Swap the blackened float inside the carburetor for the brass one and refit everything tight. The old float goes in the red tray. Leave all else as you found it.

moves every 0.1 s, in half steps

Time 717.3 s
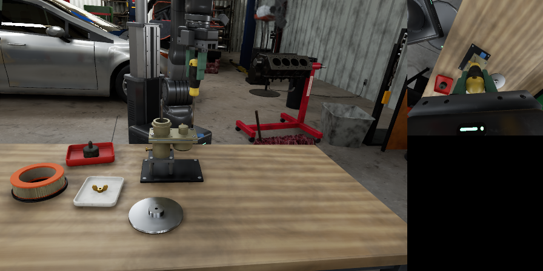C522 R499537448500600500563500423031e483463538

R499504503500616500500
R499504503500620500500
R501504502502620499500
R502504504502622499500
R502504504500622500500
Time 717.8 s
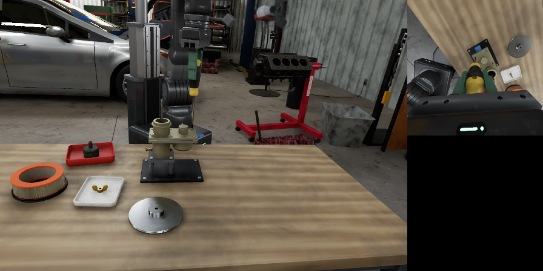C522 R498537448500600500471500404031e483463539

R502504504500616500500
R501504502502588499500
R501504502502558499500
R501504502502544499500
R502504504502542499500
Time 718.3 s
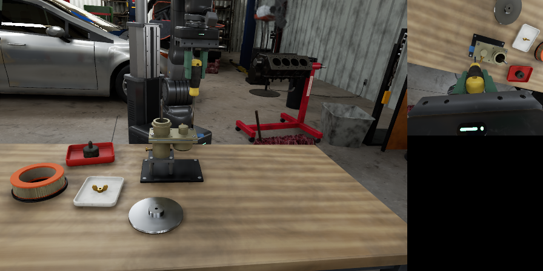C522 R499537449500600499409500458031e482463539

R502504504502540499500
R502504504502546499500
R504504503502574499500
R504504503502604499500
R503504501502618499500
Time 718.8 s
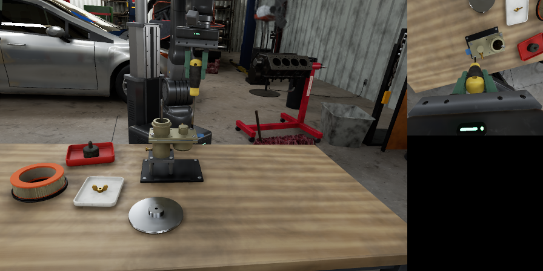C522 R499537449500600499402500518031e482463539

R503504501502620499500
R503504501502620499500
R503504501500620500500
R503504501499622498500
R501504502499622498500
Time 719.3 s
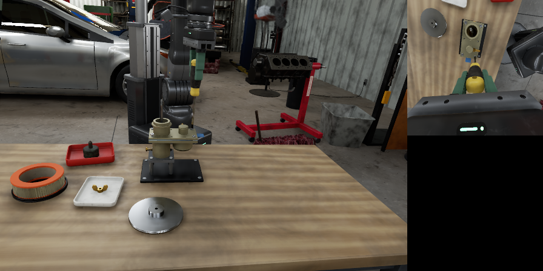C522 R499537449499600499472500596031e483463538

R500504500501622497500
R502504499502620499500
R502504499502620499500
R501504502500614500500
R501496502500572500500
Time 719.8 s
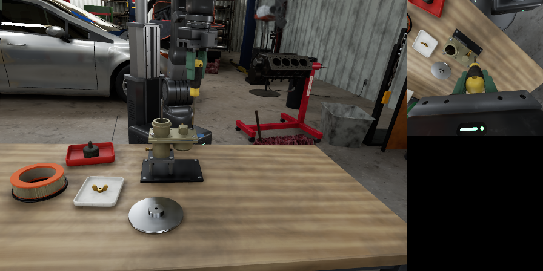C522 R499537448500600500572500569031e483463538

R501490502500518500500
R501488502500456500500
R501494502500408500500
R501498502500384500500
R501500502502380499500
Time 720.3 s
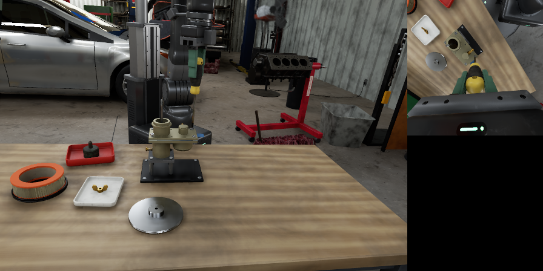C522 R499536448499600500534500594031e483463538

R500498504502380499500
R500498504500380500500
R499498503500380500500
R499500503500380500500
R499500503500380500500
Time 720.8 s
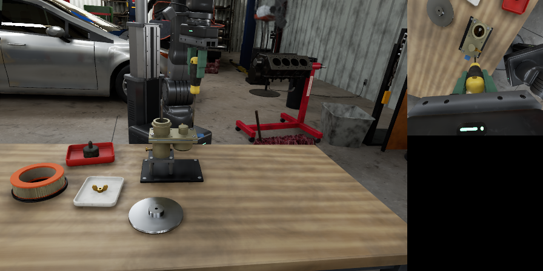C522 R499536449500600500439500579031e483463539

R499500503500380500500
R498498501500380500500
R498498501500380500500
R500498500500380500500
R500500500500380500500
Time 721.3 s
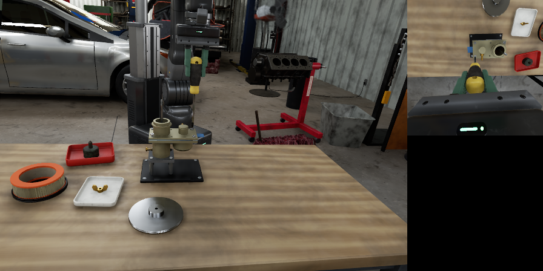C522 R499536449500600500405500470031e482463539

R498500501500380500500
R498500501500380500500
R500498500500380500500
R500498500500380500500
R500498500500380500500
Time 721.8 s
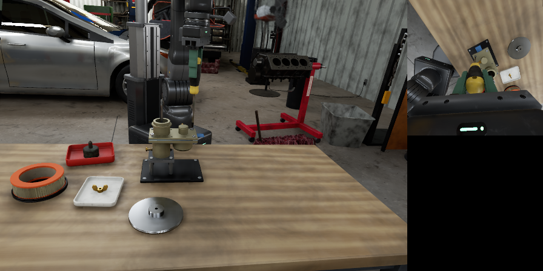C522 R499536449500600500486500401031e483463538

R500500500500380500500
R502500499498380501500
R502498499498388501500
R501498502500430500500
R501500502500474500500
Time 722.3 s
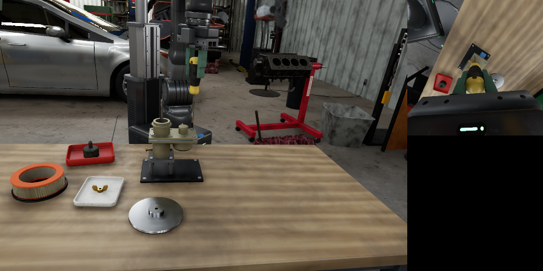C522 R499536448500600500573500432031e483463538

hold
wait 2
R500500500
R500506500
R500512500500508500500
R499508503500550500500
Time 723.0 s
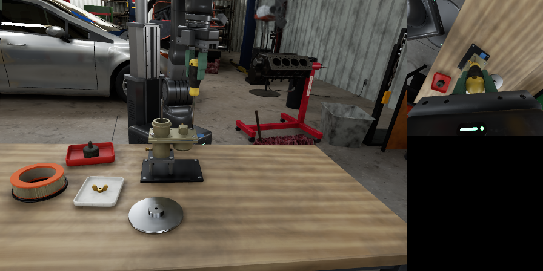C522 R499537448500600500573500432031e483463538

R499504503500594500500
R499504503500616500500
R499504503502620499500
R500504504500620500500
R502504504500620500500
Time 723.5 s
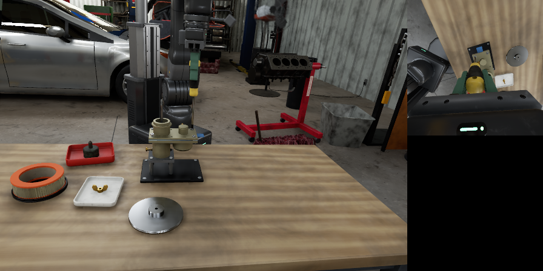C522 R498537448500600500493500400031e483463539

R502504504500620500500
R501504502502622499500
R501504502502622499500
R504504503502620499500
R504504503500620500500
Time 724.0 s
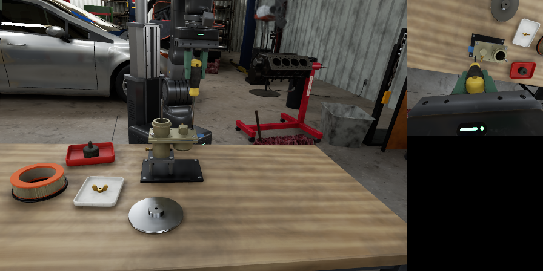C522 R499537449500600500404500473031e482463539

R504504503500622500500
R503504501502622499500
R503504501502620499500
R503504501500620500500
R501504502500622500500
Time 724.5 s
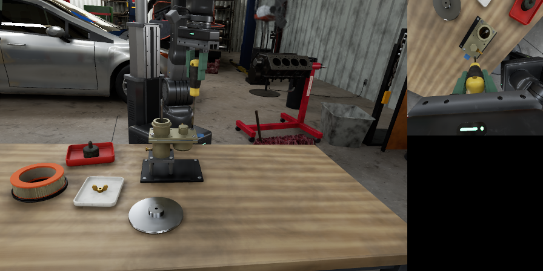C522 R499537449499600500433500575031e483463539

R501504502500622500500
R502504499500620500500
R502504499500620500500
R500504500500620500500
R500504500500622500500
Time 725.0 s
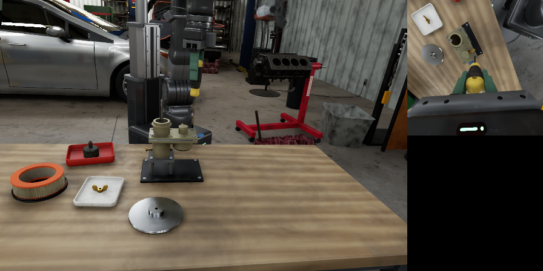C522 R499537448499600500538500593031e483463538

R500502500500614500500
R500494500500572500500
R501488502500518500500
R501488502500454500500
R502494504500406500500
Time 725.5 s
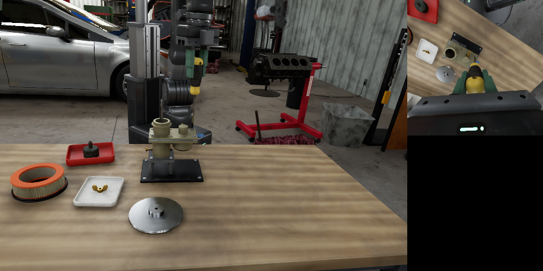C522 R499536448500600500570500571031e483463538

R502498504500384500500
R499500503500382500500
R499500503502382499500
R499498503502380499500
R499498503500380500500
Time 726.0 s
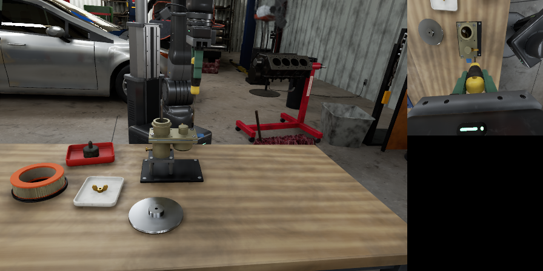C522 R499536449500600500480500598031e483463538

R499500503500380500500
R499500503500380500500
R499498503500380500500
R498498501500380500500
R498500501500380500500
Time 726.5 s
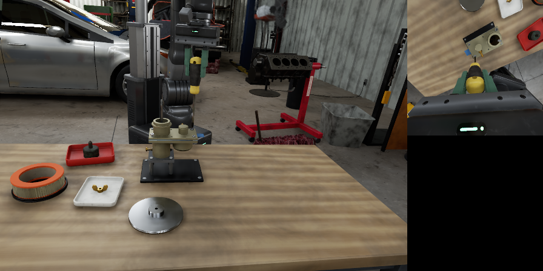C522 R499536449500600500403500525031e482463539

R498500501500380500500
R498498501500380500500
R500498500500380500500
R500500500500380500500
R500500500500380500500
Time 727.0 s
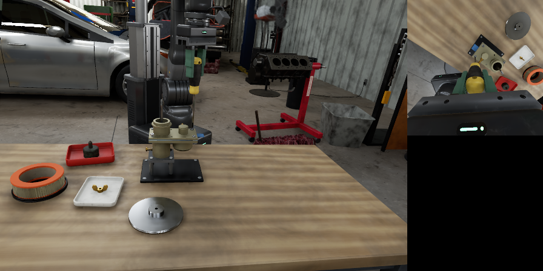C522 R498536449500600500444500417031e483463539

R500498500500380500500
R502498499500380500500
R502498499500380500500
R500500500500380500500
R500500500499388498500
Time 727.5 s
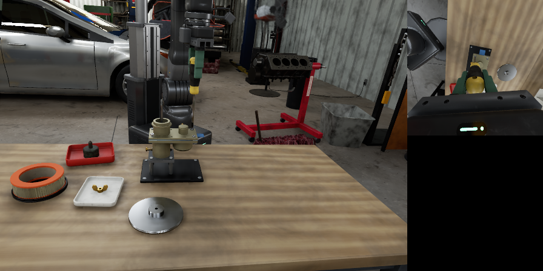C522 R499536448500600501549501413031e483463538

R501498502499428498500
R501498502
hold
hold
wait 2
R502500499500498500500
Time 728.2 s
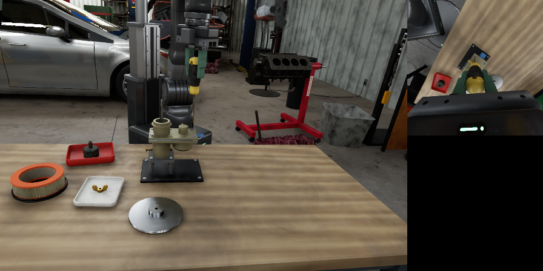C522 R499536448500600500574500433031e483463538

hold
hold
hold
R499498503
R498500501
R498506501
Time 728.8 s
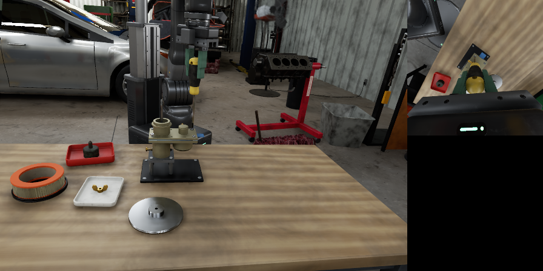C522 R499536448501600500575500433031e483463538

R499512503
R501510502
R501504502
hold
hold
R499504503500538500500
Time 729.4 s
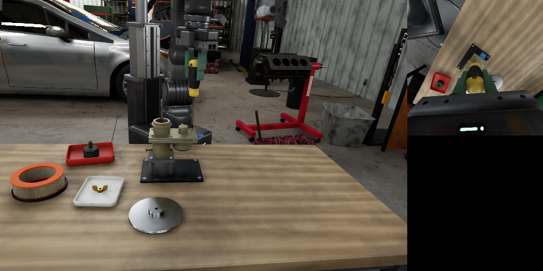C522 R498537448500600500575500433031e483463538

R499504503500576500500
R499504503501592502500
R499504503501594502500
R500504504501594502500
R500504504500594500500
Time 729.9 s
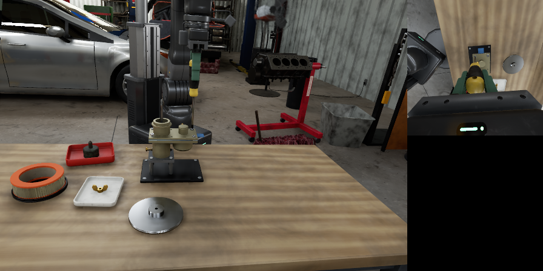C522 R498537448500600500506500400031e483463538

R500504504500594500500
R500504504502594499500
R500504504503592501500
R502504504503592501500
R503504505503588501500
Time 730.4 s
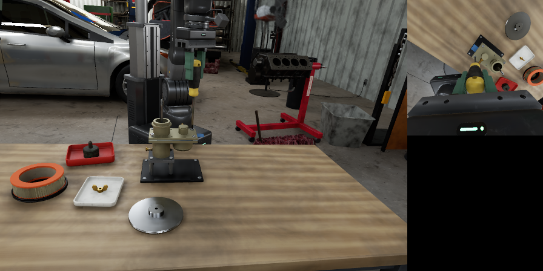C522 R498537449500600499428500430031e482463539

R503504505502584499500
R503504505502582499500
R502504504502582499500
R504504503504582498500
R504504503504582498500
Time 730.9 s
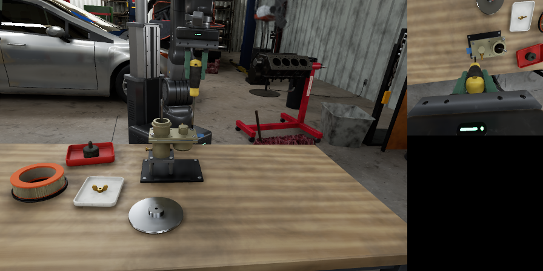C522 R499538449500600499400500499031e482463539

R504504503502582499500
R504504503502582499500
R504504503502582499500
R503504501502584499500
R503504501502584499500
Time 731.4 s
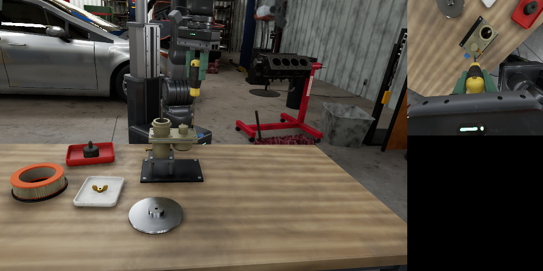C522 R499538449499600500425500567031e482463539

R503502501500580500500
R500500500500490500500
hold
hold
hold
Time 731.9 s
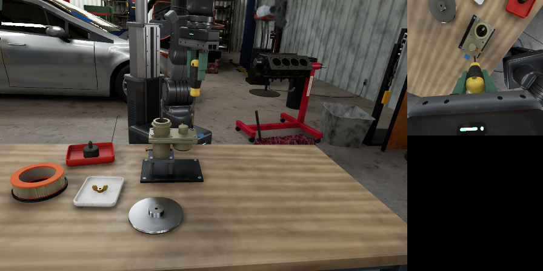C522 R499538449500600500433500574031e483463539

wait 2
R501502502498502501500
R501504502498516501500
R500504500500532500500
R500504500500540500500
R500504500500538500500
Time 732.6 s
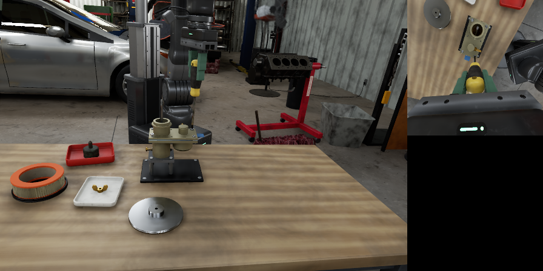C522 R500538449500600500448500585031e483463539

R500504500500524500500
hold
hold
hold
R499504503501466502500
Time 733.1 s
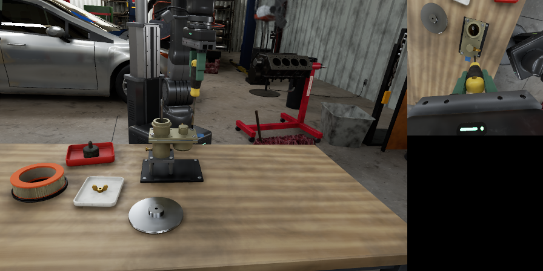C522 R500538449500600500455500590031e483463538

R499502503501434502500
R499496503500448500500
R499486503500470500500
R499470503500444500500
R499450503500406500500
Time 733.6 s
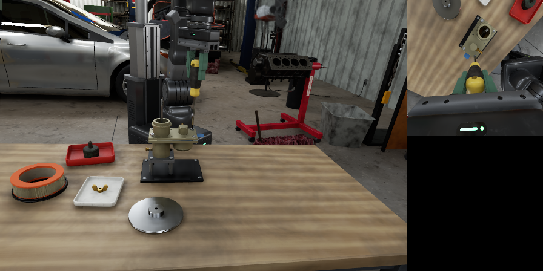C522 R499538449500600500425500566031e482464539

R496432502497386499500
R494450501500386500500
R482470486500396500500
R468482469500406500500
R445492449500406500500
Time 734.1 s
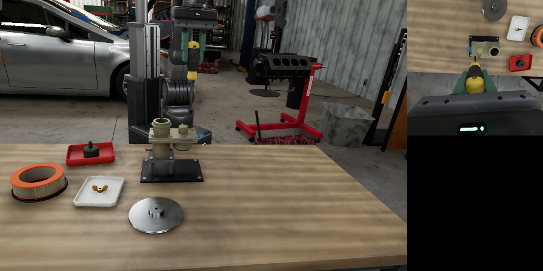C522 R495525446501600499406501466031e483463538

R428498432500400500500
R425500436500396500500
R433500452499396503500
R442498472498392501500
R452500487498388501500
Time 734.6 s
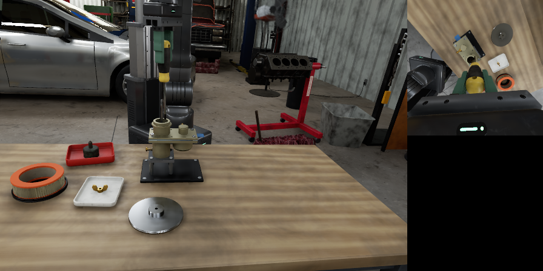C522 R477525432501600501473501404031e483465524

R463506496498386501500
R477512498498384501500
R488520499500384500500
R498526501500384500500
R503532501500384500500
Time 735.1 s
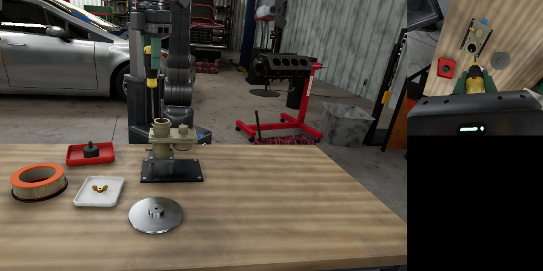C522 R471529430500600501572500430031e482465522

R504534503498388501500
R504522503498424501500
R502506504500468500500
hold
hold
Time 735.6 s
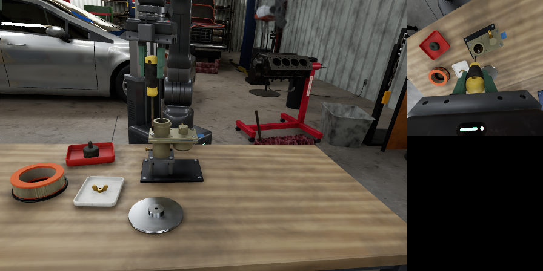C522 R472534430500600501598501479031e482466522

R502502499
R501506497
R501510497
R501512502
R501508506
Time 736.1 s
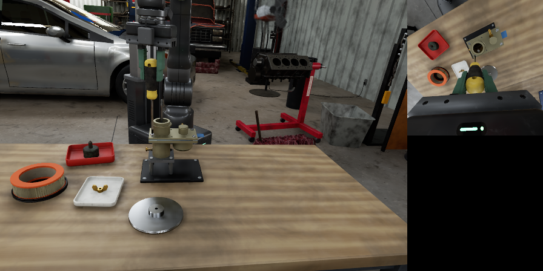C522 R472536430500600501598501479031e482466521

R502504510500508500500
R502504508502548499500
R501504506502592499500
R499504507504616498500
R501504506503620496500
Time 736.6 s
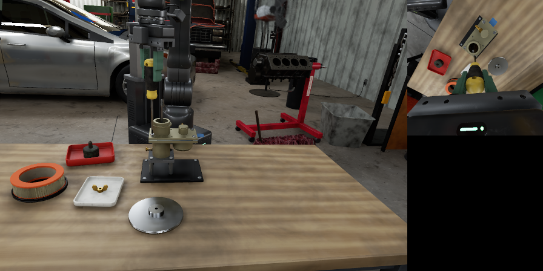C522 R471536431499600499571500430031e482465522

R501504506501620497500
R503504505502620499500
R503504505501620497500
R503504505501620497500
R504504505501620497500
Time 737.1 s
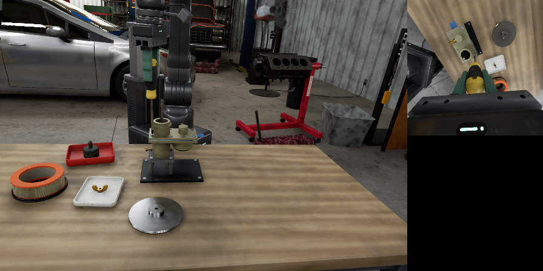C522 R471536431500600500470499405031e482465523

R504504503501620497500
R504504503499620498500
R504504503499620498500
R505504502499618498500
R505504502499620498500
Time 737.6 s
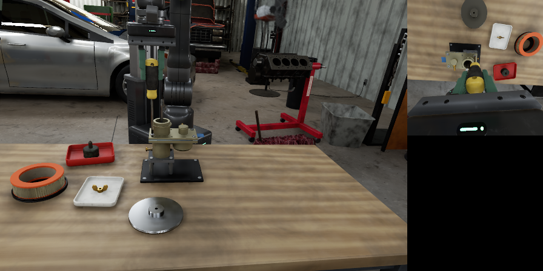C522 R471536432500600500401500483031e482465523

R505504502498620501500
R504504500498620501500
R503504501498620501500
R502504499500620500500
R500504500500620500500
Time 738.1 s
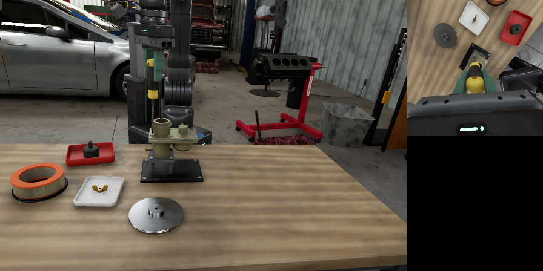C522 R472536432500600500441500581031e482465523

R500504500500620500500
R500504500499620503500
R500504500501620502500
R500504500501620502500
R498504501501620502500
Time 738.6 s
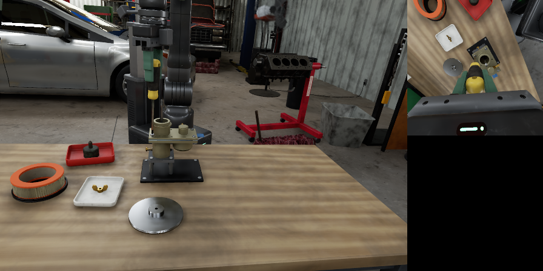C522 R473536431500600499545500589031e482465523

R499504503503620501500
R499502503503612501500
R499496503503572501500
R500488504503520501500
R501488506503456501500
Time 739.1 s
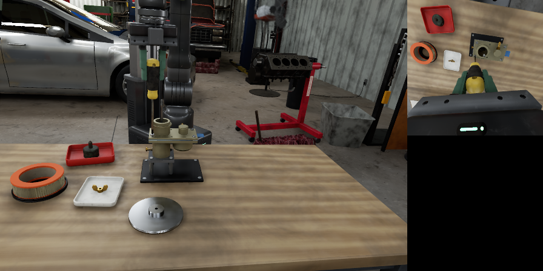C522 R472536430500600500594500535031e482465522

R503492505503406501500
R502498504500384500500
R502498504499380498500
R501498506500380500500
R500498504500380500500
